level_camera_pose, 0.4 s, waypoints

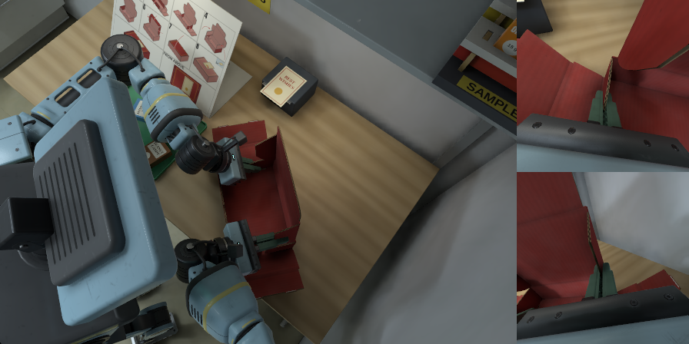R 75 877 185, 93 22 28, 30 -2 -96, 2. L 16 980 399, 68 72 15, 22 0 -98, 3. Base. Camera 1003, 2 93 37, 100 -3 0
R519719296593522528530498404002 L504745350568572515522500402003 B500500500

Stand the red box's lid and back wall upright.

R520719297591528529530499405000 L504747350568571515521500402000
